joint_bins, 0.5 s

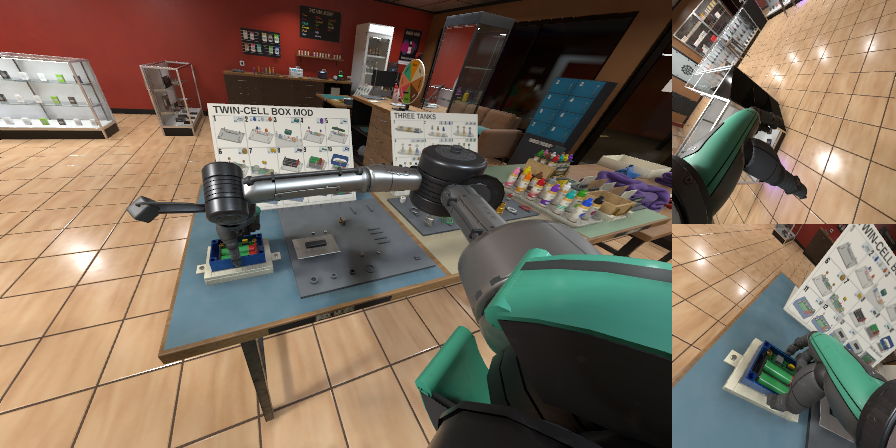R joints 101 48 -94 117 52 -88 91, 524 -150 48, 3 -1 -100, 93 -36 3, 43, tips 15 7 124, 15 87 125, 6 45 63, -10 43 56, -22 42 51. L joints 110 67 -60 106 69 -112 57, 478 359 297, 0 0 -100, -85 -53 0, 96, tips 15 12 123, 21 -106 124, 4 -106 125, -13 -107 122, -28 -104 102. Torso joints 227. Base. Head -40 30. Camera 134 -59 393, 58 -56 -59, -64 -76 9

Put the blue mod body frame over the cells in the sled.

128 128 128 127 128 129 127 144 128 112 128 128 143 128 128 128 131 128 127 130 128 128 129 128 128 128 128 128 128 128 255 128 128 128 128 128 128 128 128 128 128 128 128 128 128 128 128 128 128 128 128 128
